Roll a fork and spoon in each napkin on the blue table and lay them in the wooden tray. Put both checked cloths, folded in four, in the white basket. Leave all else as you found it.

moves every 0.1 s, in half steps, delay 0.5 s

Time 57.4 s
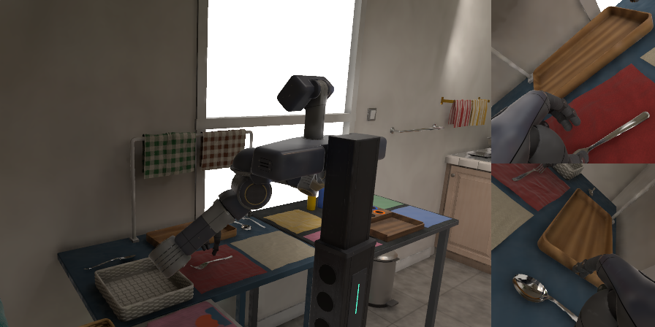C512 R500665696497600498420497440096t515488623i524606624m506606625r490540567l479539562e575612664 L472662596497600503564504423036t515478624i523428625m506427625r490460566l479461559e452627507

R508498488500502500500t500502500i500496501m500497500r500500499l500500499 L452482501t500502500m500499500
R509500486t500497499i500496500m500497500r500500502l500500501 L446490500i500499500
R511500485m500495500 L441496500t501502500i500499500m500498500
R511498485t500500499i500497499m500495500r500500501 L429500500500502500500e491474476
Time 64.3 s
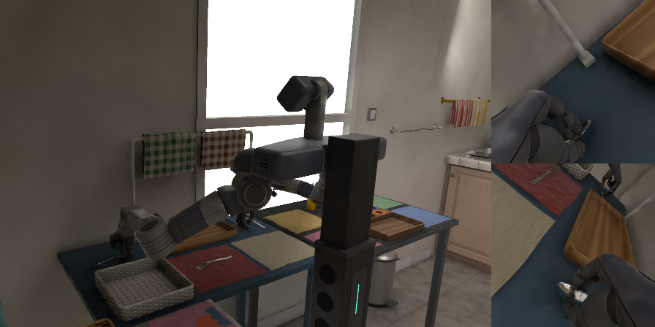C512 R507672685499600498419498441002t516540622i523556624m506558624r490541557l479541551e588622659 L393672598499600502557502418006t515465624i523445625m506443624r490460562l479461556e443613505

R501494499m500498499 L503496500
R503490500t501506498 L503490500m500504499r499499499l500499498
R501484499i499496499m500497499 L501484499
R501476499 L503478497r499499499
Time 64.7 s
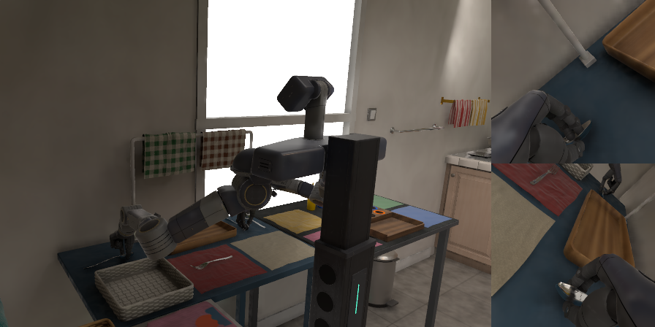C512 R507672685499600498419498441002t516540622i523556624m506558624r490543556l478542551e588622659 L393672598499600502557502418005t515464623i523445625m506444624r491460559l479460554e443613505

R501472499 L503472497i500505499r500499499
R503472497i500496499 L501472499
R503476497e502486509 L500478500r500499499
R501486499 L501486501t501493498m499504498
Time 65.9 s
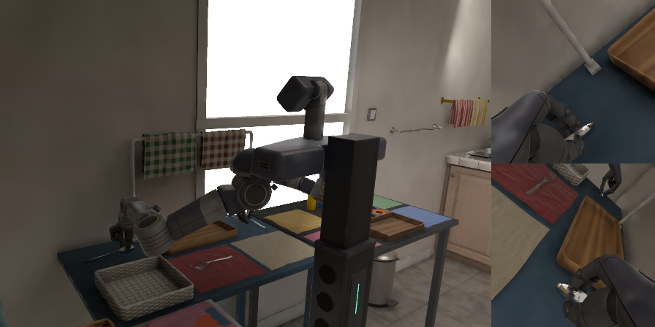C512 R507664685499600498419498441001t516540623i523555625m506557624r490543556l478542550e590619661 L393664598499600502557502418000t515462623i524447625m506446624r490457556l478458551e441610504

R507486493 L510466499
R506492492500502500500 L516480499
R508496490500504500500 L524494500
R512500486501508501500 L537498499
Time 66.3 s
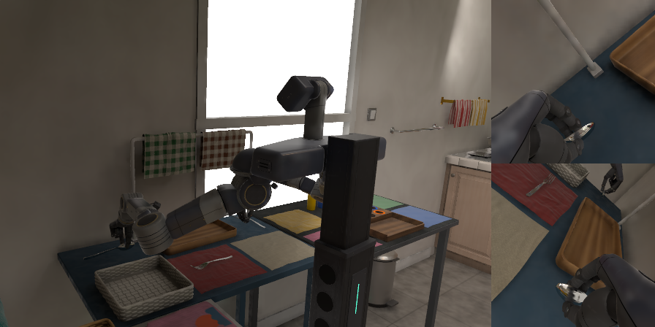C512 R507662685499600498419498441001t516540623i523554625m506557624r490543556l478542550e590618661 L393659598499600502557502418000t515462623i524447625m506446624r490457556l478458551e441607503

R513500485501512501500 L550498501501498501500
R514498482501516501500 L559498503e508506485
R515498481500520503500 L568498503501498501500e508506488
R518500478500522503500 L578500505503498500500e509512489
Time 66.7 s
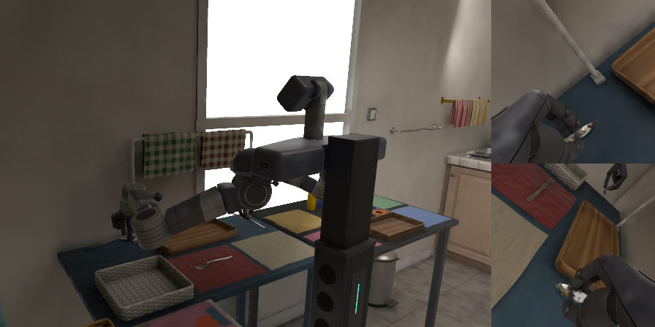C512 R508659684499600498419498442001t516540623i523554625m506557624r490543556l478542550e592618661 L395652598499600502557502418000t515462623i524447625m506446624r490457556l478458551e440604502

R519500477501524501500 L583500505504498502500e510518493
R520498474500528500500 L590500507503498503500e511526498
R521498473500530503500 L595498506503498503500e511526503
R523500471500532503500 L597498506503498503500e508526506
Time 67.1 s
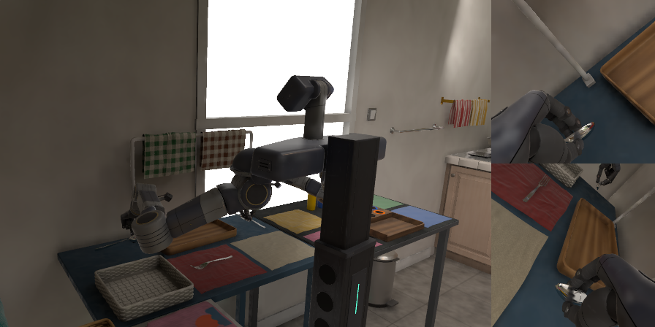C512 R511659681498600499414498449001t516540623i523554625m506557624r490543556l478542550e597622658 L405652598498600503558503419000t515462623i524447625m506446624r490457556l478458551e442605499

R523500471500534503500 L599500505503498503500e508530515
R523498471500534503500 L600500506504498502500e509534524
R524498470500536503500 L597500506504498502500e509534530
R524498470503538503500 L595500506503498503500e504532537
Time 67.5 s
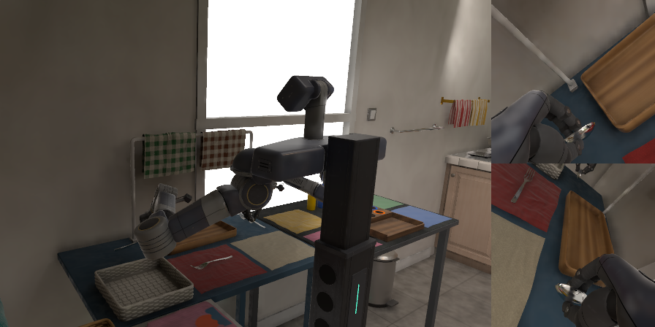C512 R514659676497600500406497466001t516540623i523554625m506557624r490543556l478542550e605627652 L423652600496600505559506420000t515462623i524447625m506446624r490457556l478458551e444610497

R523500468503538503500 L590500504503498503500e505532544
R523500468500536503500 L585502504504498504500e506532546
R523500468500536503500 L579502504506498503500e509530549
R524500470500536503500 L571500503504500502500
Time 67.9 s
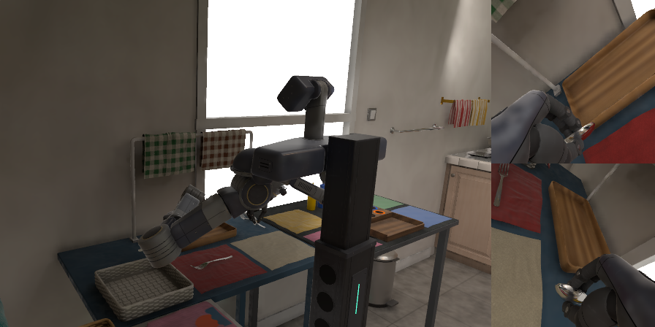C512 R519659670494600501401494491001t516540623i523554625m506557624r490543556l478542550e612635641 L444652601494599508561510421000t515462623i524447625m506446624r490457556l478458551e447616499

R523498471500536503500e495526426 L561502501503500503500
R521498473501536501500e508510444 L557510500504500504500
R520498474501534501500e526496466 L554520500504500504500
R520498474501532501500e546478494 L551530500504500504500
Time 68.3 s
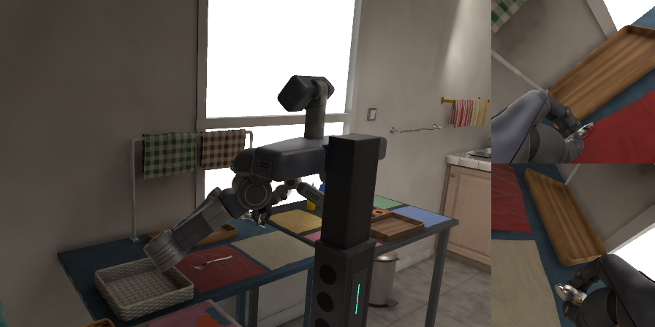C512 R524659664492600504402492520001t516540623i523554625m506557624r490543556l478542550e615643626 L463652603491599511562514423000t515462623i524447625m506446624r490457556l478458551e448623508

R520500474499530501500e556466517 L545538499504500504500
R518500475499528501500e548466523 L534538499506502503500
R515500478500526503500e534474520 L523536498504500502500
R512500481500524503500e522482512 L514530498501500501500
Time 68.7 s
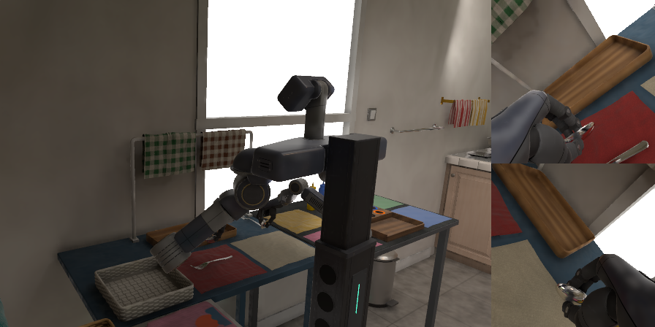C512 R529659657491599507413489549001t516540623i523554625m506557624r490543556l478542550e617647608 L479654603488598515562519424000t515462623i524447625m506446624r490457556l478458551e452630519

R512500484500522503500e511490509 L506522497
R511500485500518500500t503508497i499495498e507494507 L501518499
R508500488500514500500e503496506 L501516499
R505498490500510500500e502496509 L501512499t501494499i499505498m500504498
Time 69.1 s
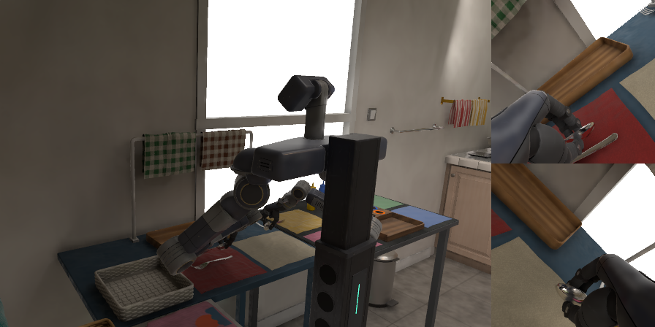C512 R532659653492599509425488565001t516540623i523554625m506557624r490543556l478542550e626642611 L487661604485597518561523424000t515462623i524447625m506446624r490457556l478458551e454633521

R505498493500506500500e502496511 L500508497
Re502498509
Lt502492497m500504498
hold
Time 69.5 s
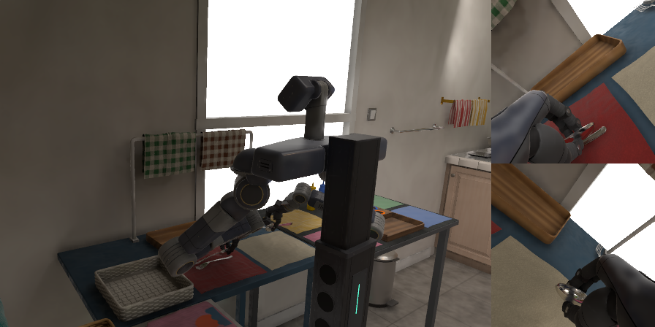C512 R535659649492599510437487576001t516540623i523554625m506557624r490543556l478542550e629639613 L488666604485597519561524424000t515462623i524447625m506446624r490457556l478458551e454634521

hold
hold
hold
L500500497
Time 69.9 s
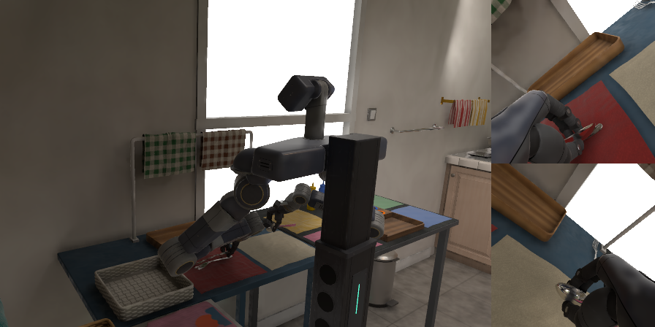C512 R536659648492599511441486579001t517540623i524554625m506557624r490543556l478542550e630638615 L488668604485597519561524424000t515462624i524448625m506446624r490457556l478458551e454633521

R500500497
L501500499
L501500499
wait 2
L500502497
L502504496
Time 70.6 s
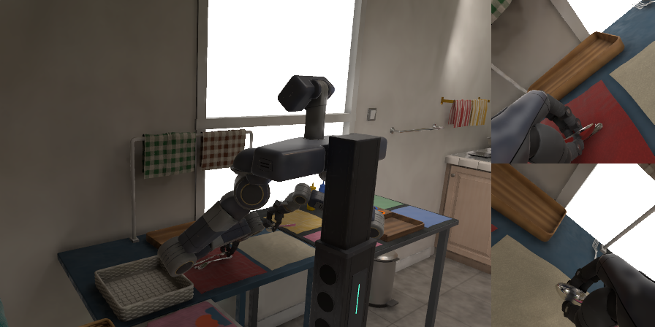C512 R536659648492599511441487579001t517540623i524554625m506557624r490543556l478542550e630638615 L488668604485597519561524424000t515462623i524448625m506446624r490457556l478458551e454633521

L503504494
L504506496t501494499i499504499
Lt500498500i500501500m500501500
Lt500500499i500499500m500499500
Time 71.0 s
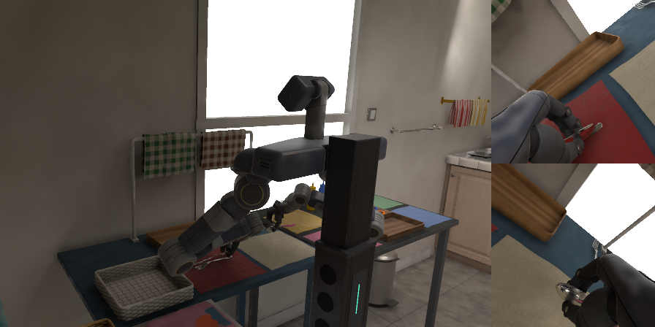C512 R536659648492599511441487579001t517540623i524554625m506557624r490543556l478542550e630638615 L488669604485597519561524424000t515462623i524448625m506446624r490457556l478458551e454633521

Lt500501499i500497500m500498500
Rt501507498i498494498 Lt500502499i500496500m500496500
Lt500504500i500495500m500495500
Lt500513501i500485500m500487501r500500503l500501504
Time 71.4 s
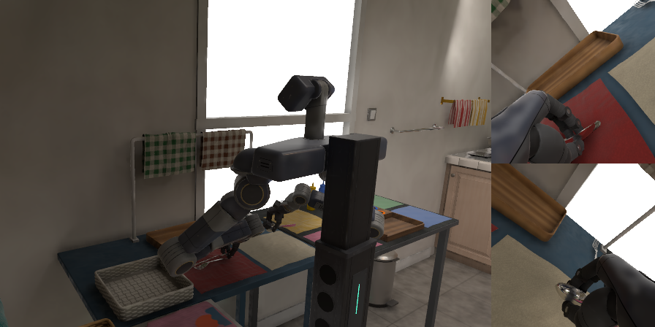C512 R536659648492599511441487579001t517540623i524554625m506557624r490543556l478542550e630638615 L489670603485597519560524424001t515463624i524449625m506446624r490457556l478458551e454633521

Lt500515501i500482500m500484501r500501503l500501503
Lr500502507l501502506
Lm500493501r500501503l500500503
Ll500500503
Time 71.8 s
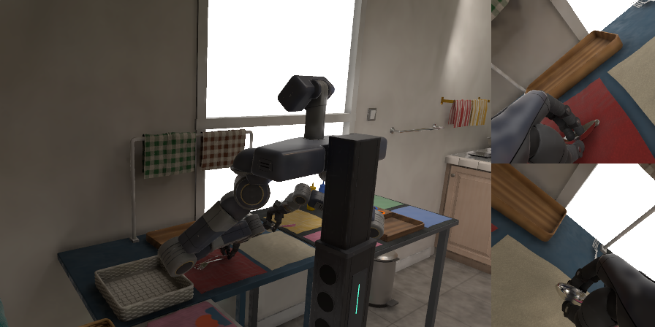C512 R535659648492599511441487579001t516540623i523554625m506557624r490543556l478542550e630638615 L489670603485597519561524424006t515465623i524445625m506443624r490457556l478458551e454633521

Lr500500502l500500502
Lr500500503
Lr500500502
Lr500500502l500500501
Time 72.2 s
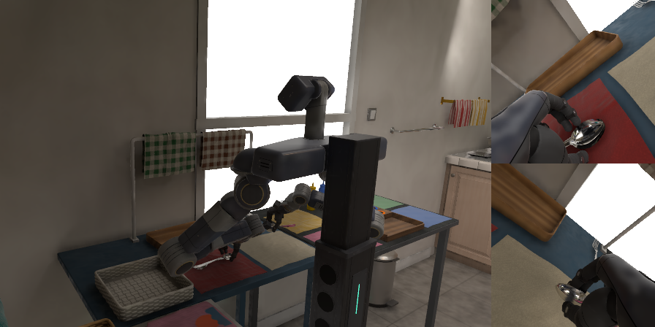C512 R536659648492599511441487579001t516539623i523554625m506557624r490543556l478542550e630638615 L489670603485597519561524424038t514480624i524427625m506427625r490459562l479460556e454633521

Lr500500502
Rt502509497m500498500
L500498497r500501501
L500490497l501501501
L500480497
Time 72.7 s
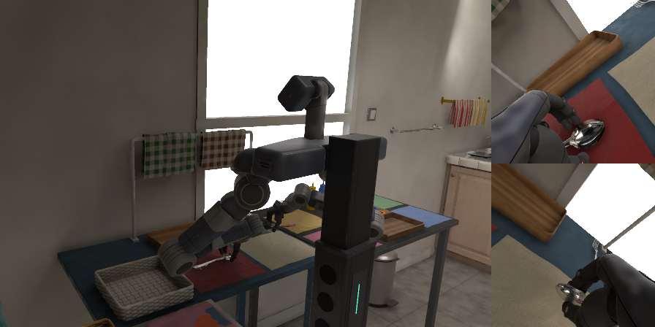C512 R536659648492599511441487579001t516539623i523554625m506557624r490543556l478542550e630638615 L489670603485597519561524424039t514481624i524427625m506426625r490459565l478460559e454633521

L500470494
L499462493
L497462494
L495468494
L483476494499500499500
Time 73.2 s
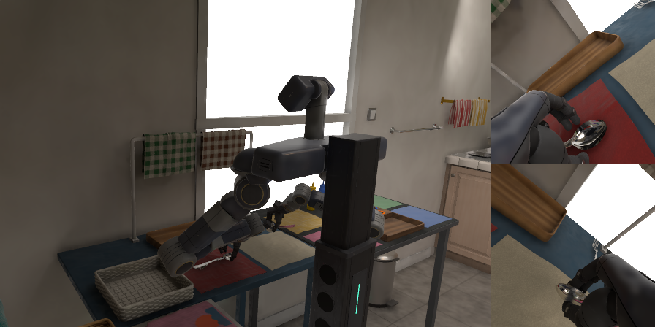C512 R536659648492599511441487579001t516540623i523554625m507557625r490543556l478542550e630638615 L489668603485597519561524424039t514481624i524427625m506426625r490460566l479461560e454633521

L469482493497500497500
L448486491494500497500
L428486487492502494500
L413488485490502492500e471442432
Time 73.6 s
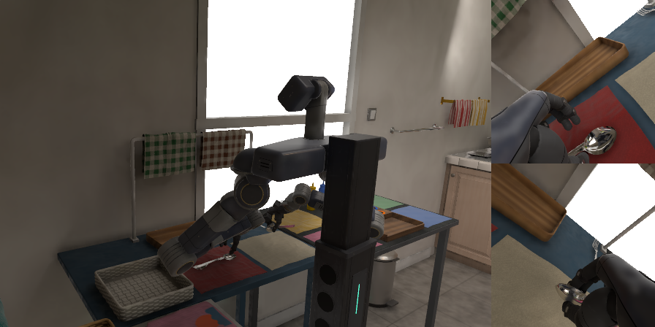C512 R536659648492599511441487579001t516540623i523554625m507557625r490543556l478542550e630638615 L488661602485597519560524424039t514481624i524427625m506426625r490460566l479461560e454633521

L404488484489502491500e475436434
L403490486489502491500e480438440
L404490487489502491500
L413492487489502491500
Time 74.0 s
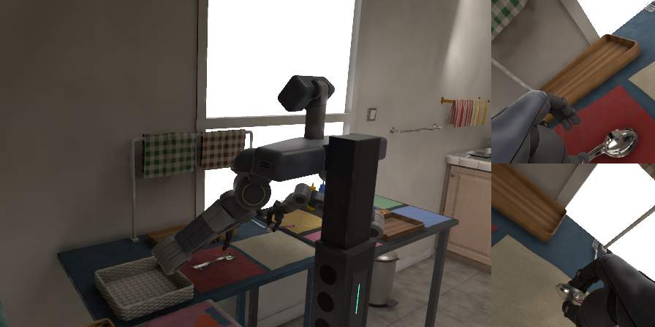C512 R536659648492599511441487579001t516540623i523554625m507557625r490543556l478542550e630638615 L477657600488598514561519423039t514481624i524427625m506426625r490460566l479461560e450627512

L425492489490502492500
L447494492495502494500
L465496494497500497500
L483498496
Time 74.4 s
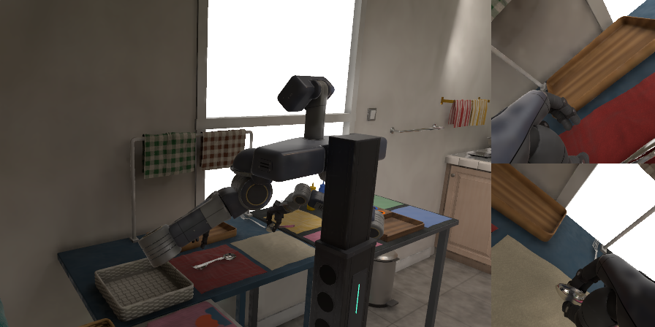C512 R535659648492599511441486579001t516540623i523554625m507557625r490543556l478542550e630638615 L459655597494600507561509421039t514481624i524427625m506426625r490460566l479461560e446616502

hold
L501500499500500500500
Rm500497498
hold
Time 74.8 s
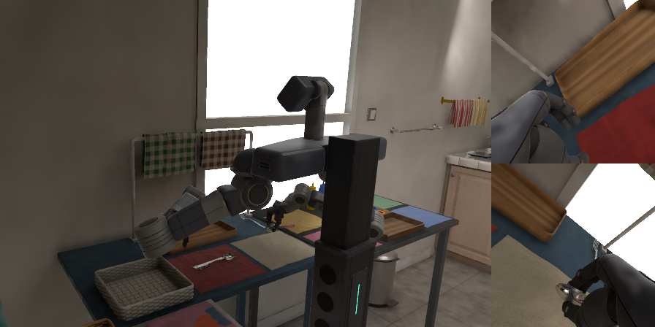C512 R535659648492599511441487579001t516540623i523554625m507557625r490543556l478542550e630638615 L444654595500600501560501420039t514481624i524427625m506426625r490460566l479461560e444608496

R500500497
R493500490501502501500e497496514
R487502477504504502500e494494529
R478506464506504503500e481498542
R470508452507506505500e464508546
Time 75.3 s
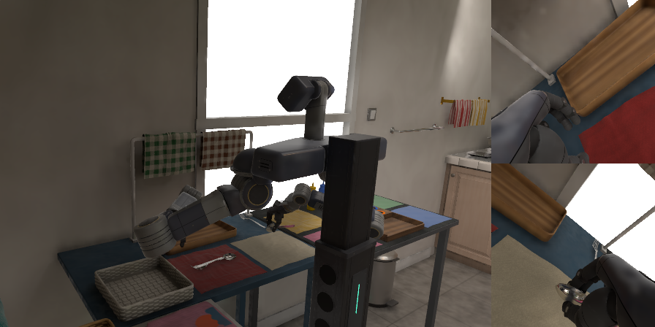C512 R535659648492599511441487579001t516540623i523554625m507557625r490543556l478542550e630638615 L443654595500600500560500420039t514481624i524427625m506426625r490460566l479461560e444607495

R466508445508508506500e447516546
R466510445508506506500e439520540
R472512455507504505500e445516529
R483512467504504502500e458510522
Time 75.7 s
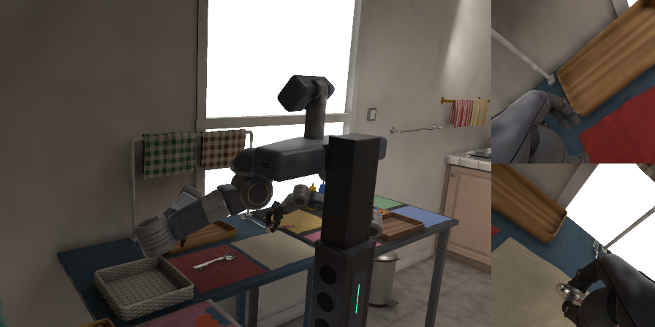C512 R534660646491599512442485580001t516540623i523554625m507557624r490543556l478542550e629637618 L443654595500600500560500420039t514481624i524427625m506426625r490460566l479461560e444607495

R492516480501502501500e475500520
R499520490e491494519
R502522496e496492517
R502522496e496490517
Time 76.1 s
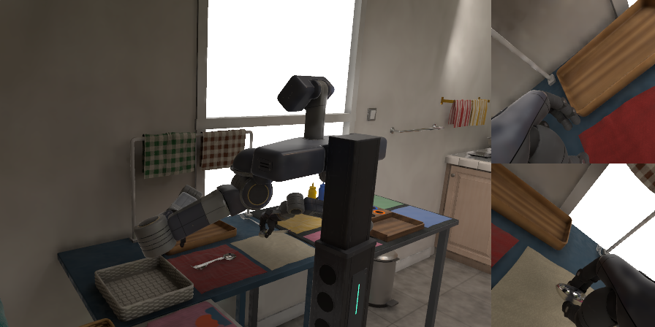C512 R525662634488597519447477581001t516540623i523554625m507557624r490543556l478542550e616641629 L443654595500600500560500420039t514481624i524427625m506426625r490460566l479461560e444607495

R501518499
R501512499t502506498i500496499m499498500
Rt501502500i500499500m500499500
Rt500499500i500501500m500501500
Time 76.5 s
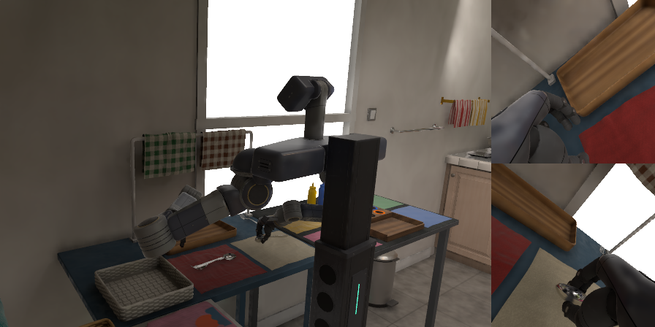C512 R524666630487597520448476582001t516540623i523554625m507557624r490543556l478542550e613640633 L443654595500600500560500420039t514481624i524427625m506426625r490460566l479461560e444607495

Rt500498500i499502500m501502500
Rt500497500i500503500m500504500
Rt500496500i500504500m500505500
Rt499487501i500514500m500512500r500498504l500498504
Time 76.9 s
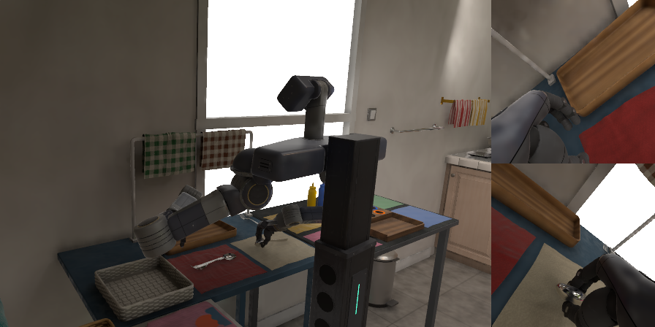C512 R523669630487597520448476582001t516540623i523554625m507557625r490543556l478542550e613639635 L443654595500600500560500420039t514481624i524427625m506426625r490460566l479461560e444607495

Rt499485501i501516500m500513500r500499504l500499503
R501500499r500498507l501498506
Rt500493500l500499502
Rr500500504l501498503
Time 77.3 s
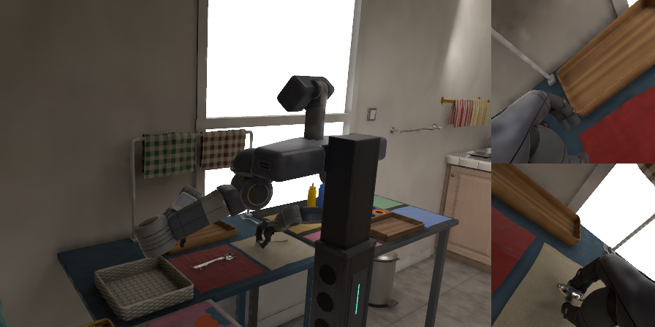C512 R523670630487597520448476582007t516536623i523557625m507560625r490543556l478542550e613639635 L443654595500600500560500420039t514481624i524427625m506426625r490460566l479461560e444607495

Rt500498500r500500502l501499503
Rr500500502
Rl500500502
Rr500499502
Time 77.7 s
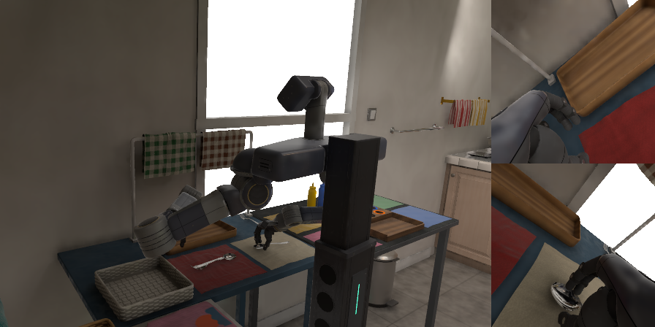C512 R523670630487597520448476582034t515523624i523572625m507572625r490541560l478540554e613639635 L443654595500600500560500420039t514481624i524427625m506426625r490460566l479461560e444607495

hold
hold
R503488500
R503478500l500500501
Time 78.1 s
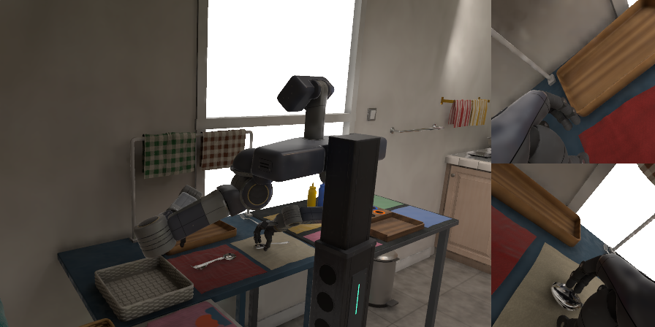C512 R523670630487597520448476582039t515520624i524574625m507574625r490540566l479539559e613639635 L443654595500600500560500420039t514481624i524427625m506426625r490460566l479461560e444607495

R503466500
R504460502
R507464502
R507474502
R505484506
R504494510500496500500t500502500
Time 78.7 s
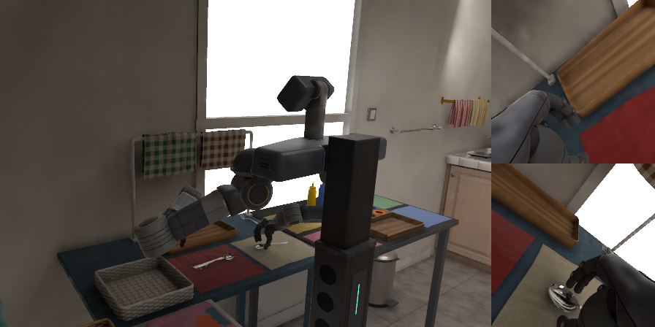C512 R524667630487597520448476582039t515520624i524574625m507574625r490540566l479539559e612639635 L443654595500600500560500420039t514481624i524427625m506426625r490460566l479461560e444607495

R504500516501492499500t500501500
R503500521501490499500
R503498524500486497500i500499500
R503498530500482497500t500501500i500501500
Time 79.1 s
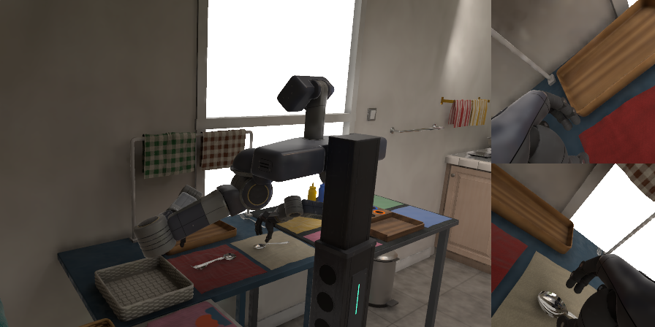C512 R524660630487597520448476582039t515520624i524574625m507574625r490540566l479539560e611640634 L443654595500600500560500420039t514481624i524427625m506426625r490460566l479461560e444607495

R500500535501478499500t500501500i500499500m499499500
R500500541500476497500i500501500m499500500
R498500545502474496500i500499500m500499500
R498500548502472496500i500501500m500501500
